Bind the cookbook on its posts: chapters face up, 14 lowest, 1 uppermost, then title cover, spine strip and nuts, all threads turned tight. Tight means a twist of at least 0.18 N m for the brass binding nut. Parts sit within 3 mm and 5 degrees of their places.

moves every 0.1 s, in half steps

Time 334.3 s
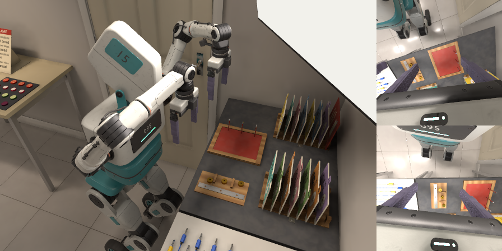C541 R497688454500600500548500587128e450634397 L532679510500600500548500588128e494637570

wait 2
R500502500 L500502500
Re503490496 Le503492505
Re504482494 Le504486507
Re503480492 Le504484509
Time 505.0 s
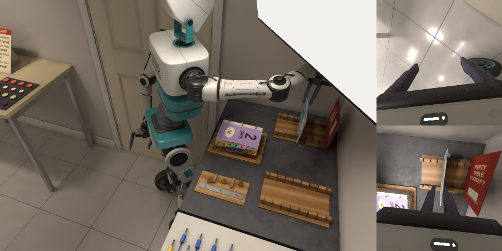C541 R644709527496600503593505464022e587655479 L407868602468594489588534534128e436730615

R523570520493490495500
R509572505498496496500
R503562501
R500536500
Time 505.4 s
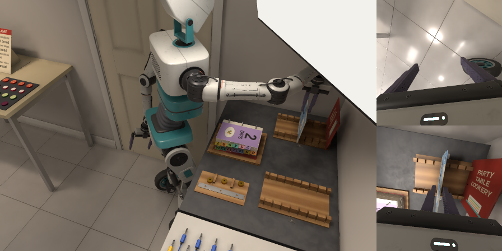C541 R646724529498600501594503466022e588661483 L407868602468594489588534534128e436730615

hold
hold
R500500500500500500478
hold
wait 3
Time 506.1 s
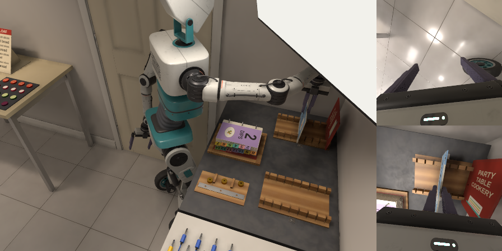C541 R646724529498600501594502466005e588661483 L407868602468594489588534534128e436730615

hold
R500496500
R502472499
R503442496503500501500
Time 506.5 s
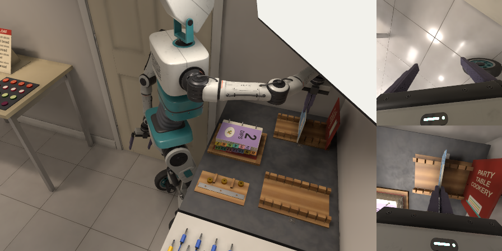C541 R646723529498600501594502466004e588660483 L407868602468594489588534534128e436730615

R499418489510500497500
R495410476517500494500
R492412466527500491500
R488418461533500490500
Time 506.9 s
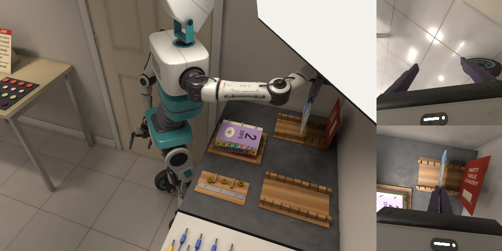C541 R645703524502599513594502467004e586654471 L407868602468594489588534534128e436730615

R487424460535502489500
R485426461535502489500
R478436464533508495500
R470454470530514501500
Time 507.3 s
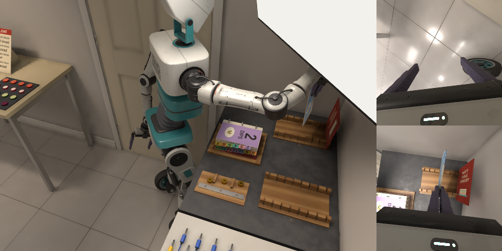C541 R642687515510592538593504464004e578655450 L407868602468594489588534534128e436730615

R462482481522520509500
R454506489517524516500
R451516495514526520500
R452520497512526521500
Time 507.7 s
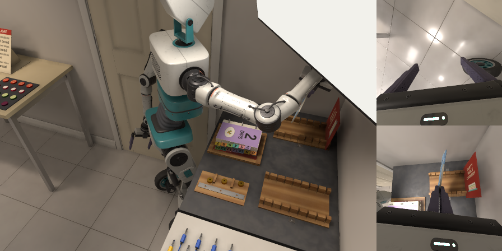C541 R632686512510586550584519450004e570659438 L407868602468594489588534534128e436730615

R452520497512526521500
R452520497515528522500
R454520496515528522500
R454520496512526521500
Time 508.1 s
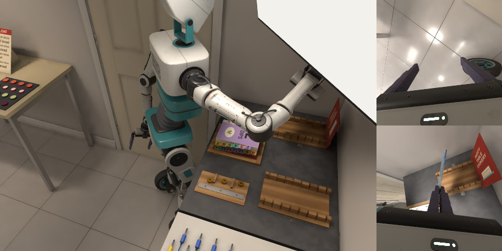C541 R622691512508582557568537436004e561661429 L407868602468594489588534534128e436730615

R452520497512526521500
R449522496514526520500
R447522493516524519500
R444524490519524520500
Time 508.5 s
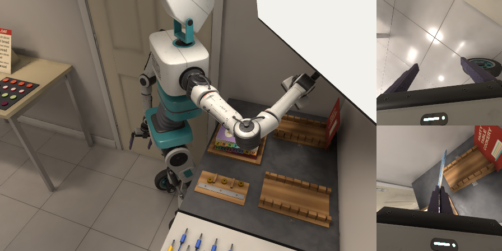C541 R612695511508578563550551430004e549661421 L407868602468594489588534534128e436730615

R440526487522524518500
R437528486523522515500
R432530484525520514500e405482471
R431530483525518514500
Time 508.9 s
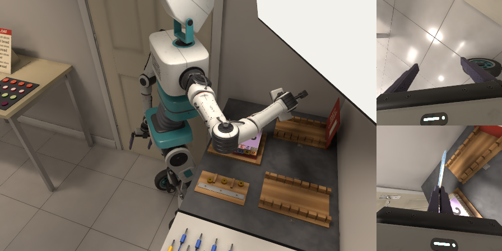C541 R598701508511567573530568433004e528657413 L407868602468594489588534534128e436730615

R430530481527518514500
R429532479529518513500
R429530479528518511500
R429530479528518511500e404506505
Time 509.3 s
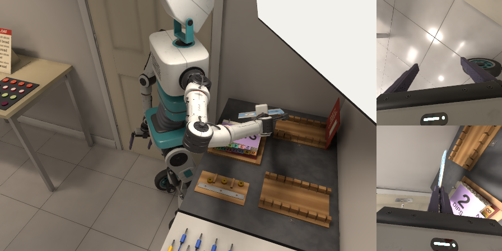C541 R583708504517551584513583446004e506654411 L407868602468594489588534534128e436730615

R429532477529518513500e405518511
R429534477529518513500e410520517
R429534477526516512500e413522523
R432534480526516512500e429516524
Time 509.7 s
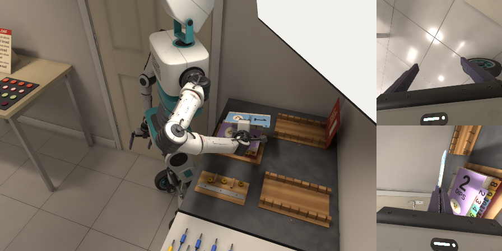C541 R566716498528532591498594467004e485658415 L408868602468594489588534534128e436730615

R451542486520512508500e470510511
R473548491509506505500e505508497
R489534496504500503500e517506494
hold
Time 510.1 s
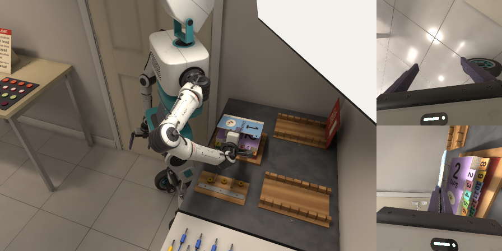C541 R559724496532524591492597477004e482660416 L407868602468594489588534534128e436730615

hold
hold
R501512497
R500526496500502500500
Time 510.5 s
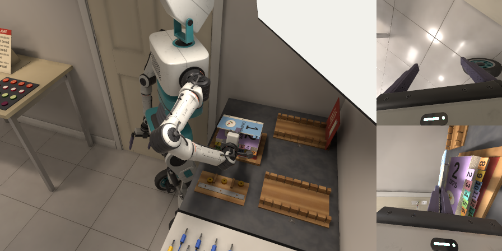C541 R558726496532524592492597477004e483661416 L407868602468594489588534534128e436730615

R501532497
R500532500
R500522500
hold
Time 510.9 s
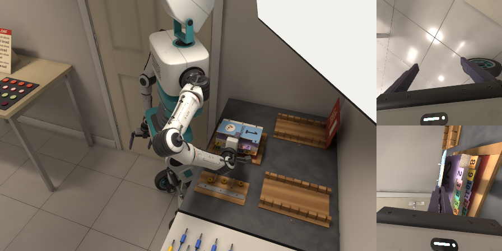C541 R559732496533524591492597477004e484665415 L407868602468594489588534534128e436730615

hold
hold
R500500500500500500538
hold
hold
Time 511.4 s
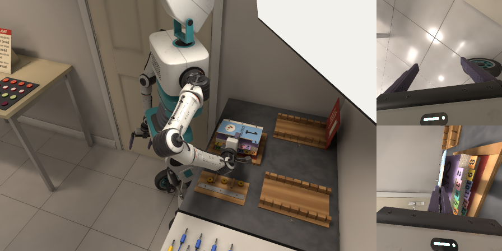C541 R559732496533524591492597478004e484665415 L407868602468594489588534534128e436730615

hold
hold
hold
R496500493
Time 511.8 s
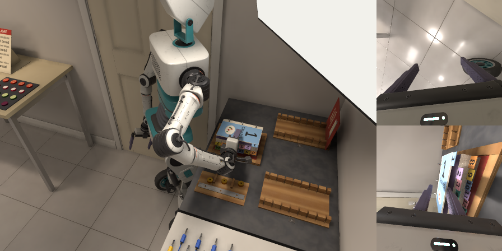C541 R558732496533524591492597477042e484665415 L407868602468594489588534534128e436730615

R492500479
R490490471500500500490
R490472471
R495460480500500500480e491456504
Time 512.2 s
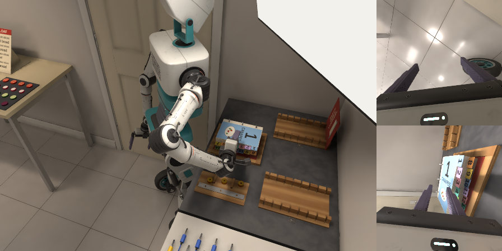C541 R557728490533524591492597477042e482661416 L408868602468594489588534534128e436730615

R498456492e503450501
R500466500e504462500
R500484500
hold
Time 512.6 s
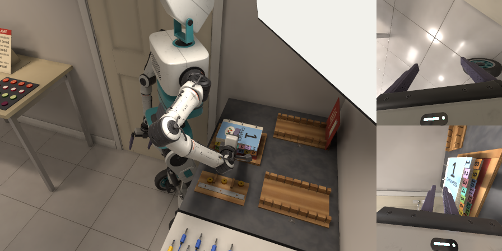C541 R556723489533524591492597477022e482653417 L407868602468594489588534534128e436729615

hold
hold
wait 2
B500500504
B500500516
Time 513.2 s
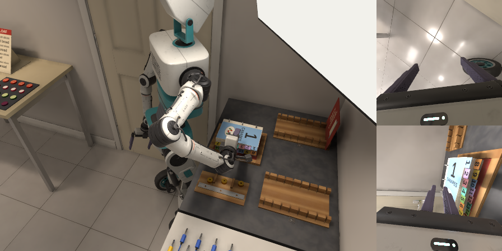C541 R556723489533524591492597477022e482654417 L407868602468594489588534534128e436730614

B500500532
R501500502 B500500546
L499500498 B500500557
B500500565
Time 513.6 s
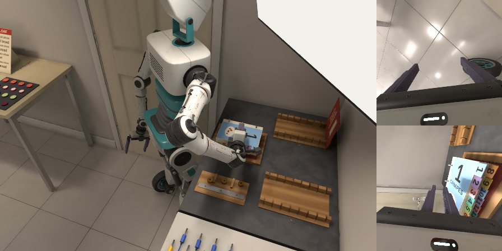C541 R563723500520524595495597477022e499654418 L400868592470594484582534546128e427730608

B500500568
B500500565
L500500500 B500500559
B500500549
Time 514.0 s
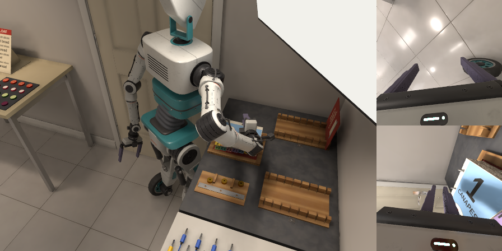C541 R569723518501524597500597476022e523654425 L391868575474594479572534561128e414730597

B500500535
B500500518
L501500502
R499500498
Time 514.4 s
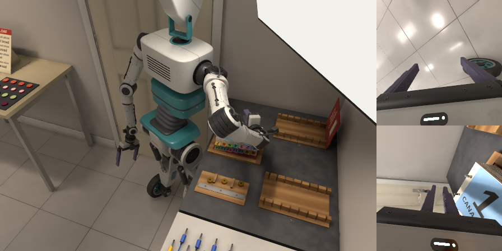C541 R570723524494524597501597476022e531654428 L389868569475594477567534566128e411730592

hold
hold
hold
R533490504491494491500
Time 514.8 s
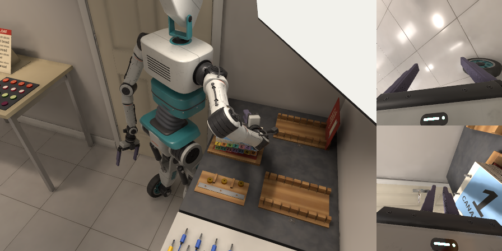C541 R570723524495524597501597476022e530654428 L389868569475594477567534566128e411730592

R569480508484488481500
R586478511480484477500
R592476510477484476500
R594474510477484476500
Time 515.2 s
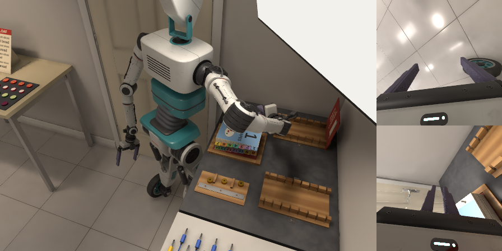C541 R590717526488542590523589461022e543649430 L389868569475594477567534566128e411730592

R595474511479484475500
R595472511479484475500
R597472510478486473500e562508521
R596472509478486473500
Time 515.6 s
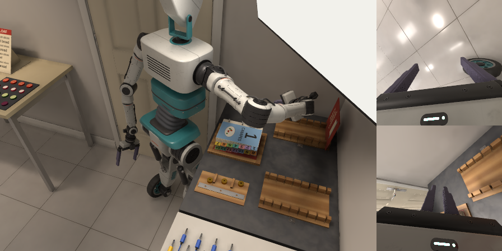C541 R608712528487557581542577452022e558649434 L389868569475594477567534566128e411730592

R596472509479484475500
R596474509479484475500
R598474510478484473500
R597474508478484473500
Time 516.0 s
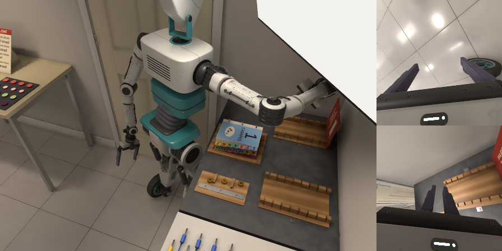C541 R632705530491574567564556447022e574654443 L389868569475594477567534566128e411730592

R595474507477486476500
R591476504475486477500
R585480501474484475500
R575486494472484476500
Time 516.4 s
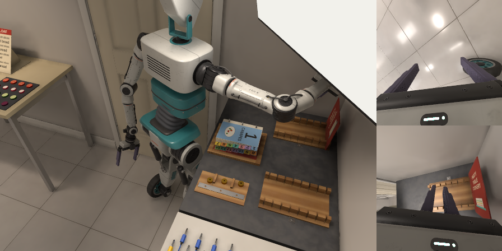C541 R652700531498586551578534447022e589662457 L389868569475594477567534566128e411730592

R566490490472484478500
R557494485469486482500
R550498480467486483500
R544502476466486481500
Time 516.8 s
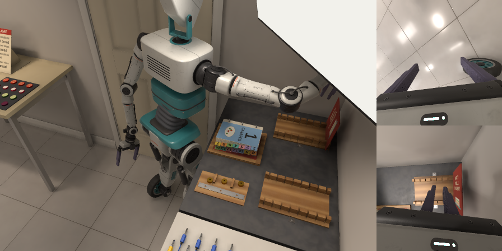C541 R664699527505595530586511451022e598663472 L389868569475594477567534566128e411730592

R539504474467486483500
R536506473465488484500
R538506473465488484500
R538506473466488485500
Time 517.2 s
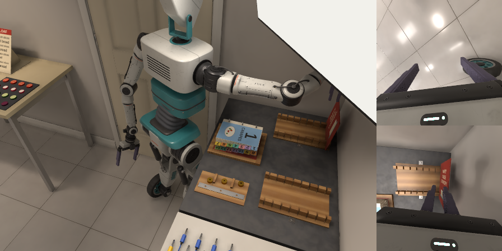C541 R672701521515599506591489460022e602661480 L389868569475594477567534566128e411730592

R537514475469488486500
R533538481477492489500
R526562485488496493500
R520566490
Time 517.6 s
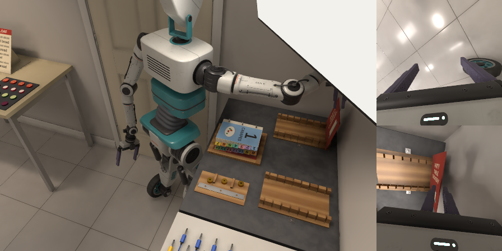C541 R679710517521597492592478467022e603662484 L389868569475594477567534566128e411730592

R513558494
R505534497500500500500
hold
hold
hold
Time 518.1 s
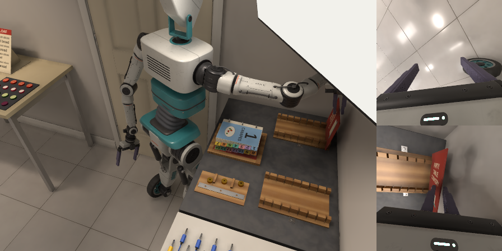C541 R680716516521597492592478467022e603665483 L389868569475594477567534566128e411730592

hold
R491500504504500509496
R484500508506498517492
R480500510506498522500
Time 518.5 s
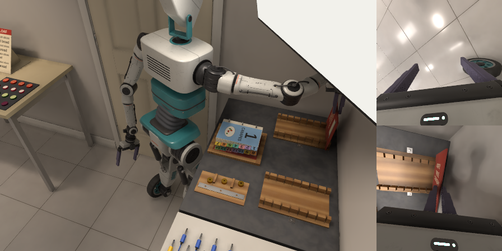C541 R678716517515599495593484467014e603664485 L389868569475594477567534566128e411730592

R479500508506500522500
R487500504504500513500
R496500502502500504500
hold
R500500500500500500486
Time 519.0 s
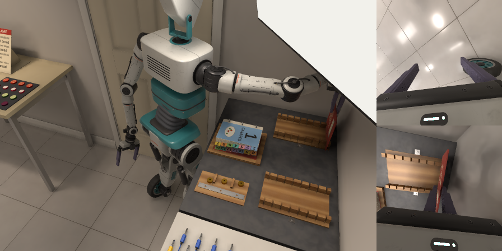C541 R675716518505600499594495467014e604663490 L389868569475594477567534566128e411730592

hold
hold
hold
hold
hold
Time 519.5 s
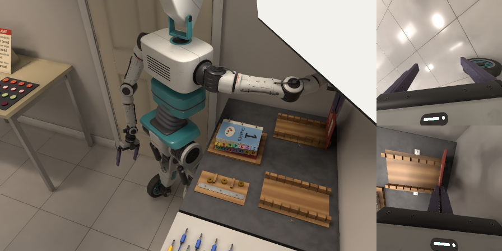C541 R676716518505600498594495467003e604663490 L389868569475594477567534566128e411730592

R498494501
R498470501500500500500
R495438498502500499500
R491416487511500495500
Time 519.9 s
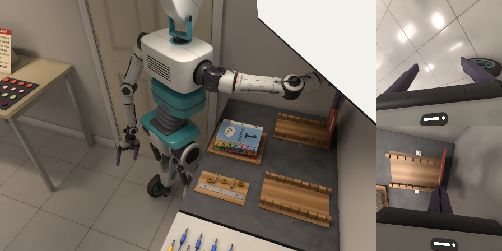C541 R675707518506600500594494467003e604661490 L389868569475594477567534566128e411730592

R486408471521498492500
R482412460529498490500
R480418454533498490500
R477420453535498489500
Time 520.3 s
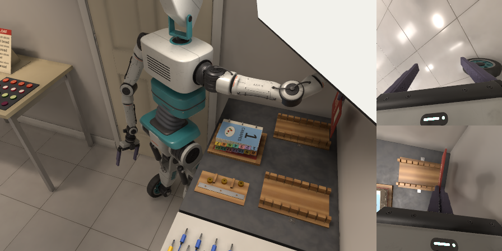C541 R671688509514597522594494467003e599658474 L389868569475594477567534566128e411730592

R473424455535500489500
R462442468532506498500
R447466484529514508500
R438496501521520516500
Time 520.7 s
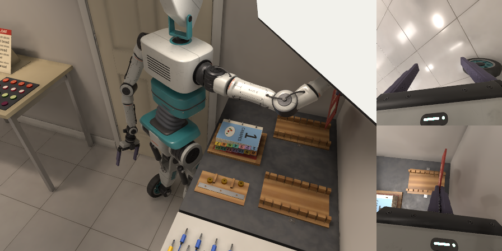C541 R661678503516589543591503459003e591658459 L389868569475594477567534566128e411730592

R436518514516524523500
R435528521513524527500
R434530524511524528500
R434528524511526526500e457498459
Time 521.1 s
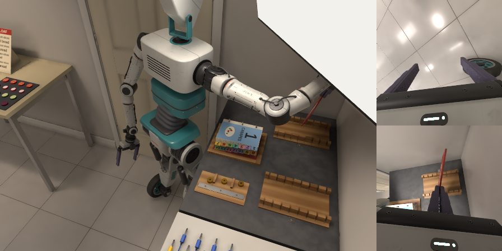C541 R647684508508587549579524444003e581657448 L390868569475594477567534566128e411730592

R433528522512526525500e456500461
R433528522513524527500
R433528522513522527500
R430530521515522526500
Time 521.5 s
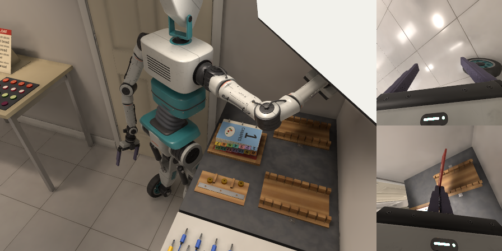C541 R634689512502583555564541435003e570657440 L389868569475594477567534566128e411730592

R426532521518522527500
R420534519521518525500
R418538518523516524500
R417538516525514523500
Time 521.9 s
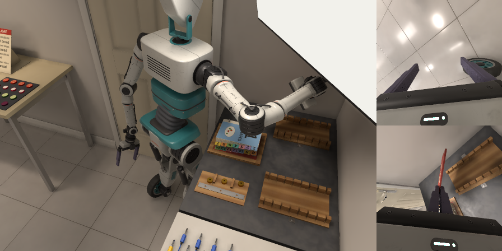C541 R616697517496574568544562435003e555655433 L389868569475594477567534566128e411730592

R416538515527512523500e423514475
R413538514528512522500e419522480
R413540514530512521500e419524484
R414540511529510519500e420526491
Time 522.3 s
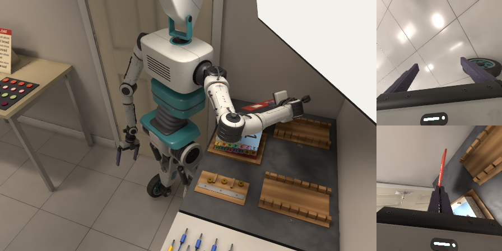C541 R597705520493556583526581447003e537659428 L390868569475594477567534566128e410730592

R414538511529510519500e421530499
R414538511528510520500e429518501
R416538510528508520500e445494502
R424536508527508518500e463482502
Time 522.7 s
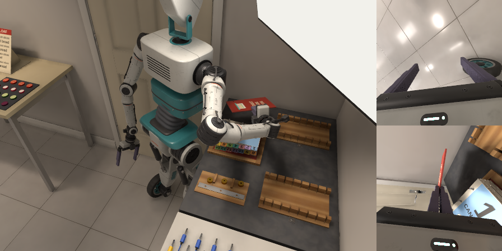C541 R576715523494532595508595469003e521662428 L390868569475594477567534566128e411730592

R436528507521508516500e479484502
R462516503512504510500e491490500
hold
hold
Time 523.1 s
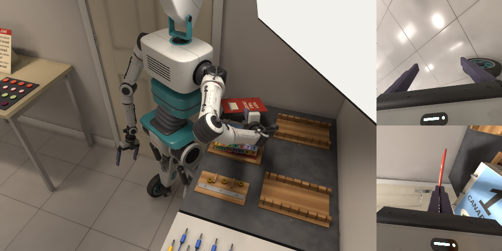C541 R570718524495524597501597476003e518660428 L389868569475594477567534566128e411730592

hold
B500500499
B500500491
B500500476
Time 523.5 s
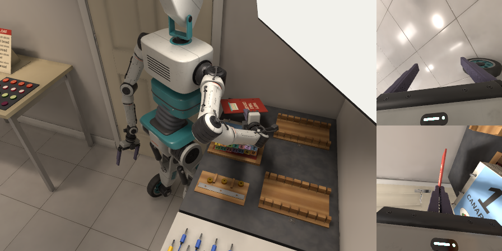C541 R569718522497525597501597475003e517660428 L390868571475594478569534564128e411730593

R499500498 B500500460
L501500502 B500500447
B500500438
B500500433
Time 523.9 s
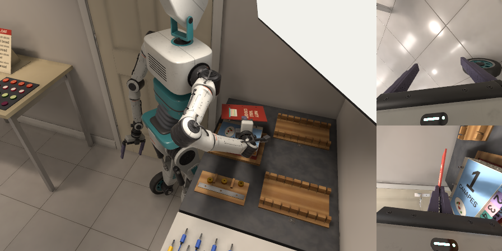C541 R566718509511525596497597475003e499660423 L395868583472594481577534554128e420729603

B500500433
B500500438
B500500447
B500500459
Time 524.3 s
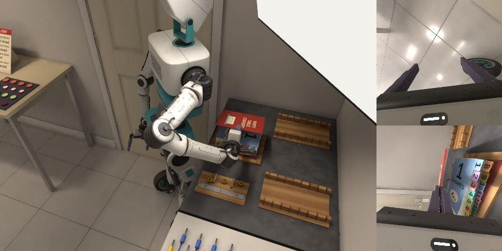C541 R558718493529525593493597476003e476660422 L405868598469594487586534538128e432729613

B500500474
hold
L499500498
hold
